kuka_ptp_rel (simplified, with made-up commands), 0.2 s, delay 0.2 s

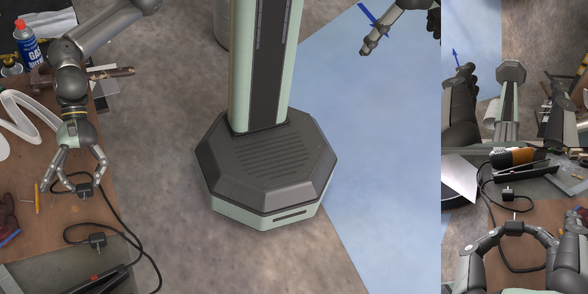R joints -17 25 56 86 -56 -17 107, 427 -663 854, 81 -11 -57, -6 -99 10, 30, tips 0 -25 144, 23 88 140, 0 23 146, -23 88 140. L joints 133 -3 -122 73 -71 51 -107, 560 -23 1217, 0 0 -100, 0 -100 0, 126, tips 0 76 145, 23 -74 147, 0 -74 147, -23 -74 147. Torso joints 797. Camera 1165 -572 1834, -59 19 -78, 31 95 0

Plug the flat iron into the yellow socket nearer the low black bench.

R: PTP_REL {A1 0.03, A2 0.05, A3 -0.01, A4 -0.01, A5 -0.03, A6 -0.03, A7 0.06}
R: GRIP(14.6)
R: SET_thumb({thumb_x 0.0, thumb_y 8.1, thumb_z -6.5})
R: SET_index({index_x 0.0, index_y -1.7, index_z 0.6})
R: SET_middle({middle_x 0.0, middle_y -9.7, middle_z -12.1})
R: SET_ring({ring_x 0.0, ring_y -4.2, ring_z 2.3})
L: PTP_REL {A1 -0.01, A2 -0.07, A3 -0.03, A4 -0.08, A5 0.00, A6 0.03, A7 -0.02}
